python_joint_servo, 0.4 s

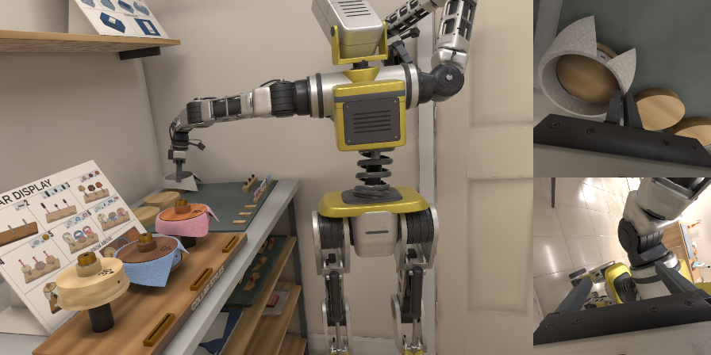R joints 163 20 -139 117 -4 108 144, 175 -160 392, -72 -24 -64, -69 19 70, 110. L joints 76 72 -91 46 85 -75 81, 386 687 74, -5 20 -98, -97 -25 0, 7. Torso joints 453. Base. Camera -1176 151 467, 96 11 -26, 9 -99 -11
right.servo_j([2.839, 0.349, -2.430, 2.049, -0.065, 1.888, 2.515])
right.gripper.move(0.110)
left.servo_j([1.330, 1.265, -1.589, 0.805, 1.481, -1.302, 1.407])
left.gripper.move(0.007)
torso.move(0.453)
base.move(0.000, 0.000, 0.000)

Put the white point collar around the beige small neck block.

right.servo_j([2.840, 0.350, -2.430, 2.051, -0.065, 1.887, 2.515])
left.servo_j([1.364, 1.290, -1.577, 0.846, 1.455, -1.341, 1.414])
left.gripper.move(0.000)
